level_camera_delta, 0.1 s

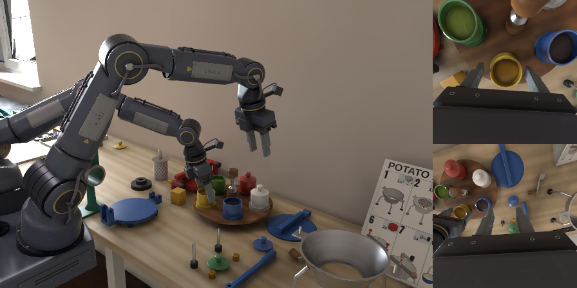R 123 393 1054, 19 97 15, 63 0 -78, 42. L -28 601 1198, 23 97 10, 40 0 -92, 80. Base. Camera 687, 0 34 94, 100 -1 0

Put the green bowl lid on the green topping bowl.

R479530476497500503504 L489465509500500500500 B500500500
